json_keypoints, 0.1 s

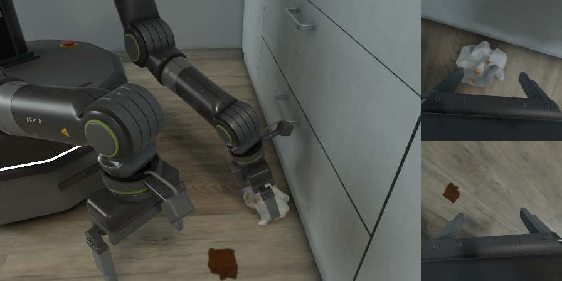R 577 -86 201, 0 0 -100, 0 -100 0, 110. L 570 238 64, 19 28 -94, 83 -56 0, 110. Camera 854 -259 607, -54 61 -58, 75 66 0
{"right": {"points": [576.8, -86.3, 320.7, 576.6, -21.4, 200.6, 576.7, -151.4, 200.7]}, "left": {"points": [547.1, 204.7, 176.5, 623.7, 201.6, 63.6, 516.4, 274.9, 63.6]}}

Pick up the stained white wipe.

{"right": {"points": [576.6, -86.4, 320.1, 576.5, -21.5, 200.0, 576.5, -151.5, 200.1]}, "left": {"points": [542.1, 218.3, 159.1, 619.4, 216.5, 46.7, 511.4, 288.9, 46.4]}}
